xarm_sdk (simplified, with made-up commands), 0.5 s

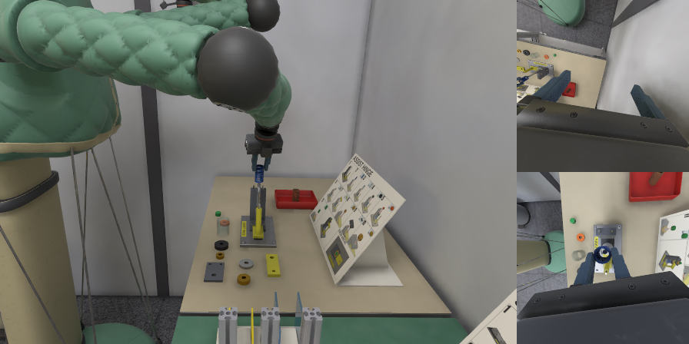R 624 76 246, -8 38 -92, 98 21 0, 30. L 302 577 641, 0 0 -100, 0 100 0, 110. Base. Camera 586 -991 602, 3 94 -33, 100 -2 3
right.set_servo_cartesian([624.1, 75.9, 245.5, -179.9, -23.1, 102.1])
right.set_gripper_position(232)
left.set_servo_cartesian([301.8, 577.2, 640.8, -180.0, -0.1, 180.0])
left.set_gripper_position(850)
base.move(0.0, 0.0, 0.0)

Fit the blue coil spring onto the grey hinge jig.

right.set_servo_cartesian([623.7, 76.3, 188.9, -179.9, -23.1, 102.1])
right.set_gripper_position(0)
left.set_servo_cartesian([301.4, 577.4, 640.9, -179.9, -0.1, 180.0])
base.move(0.0, 0.1, 0.0)
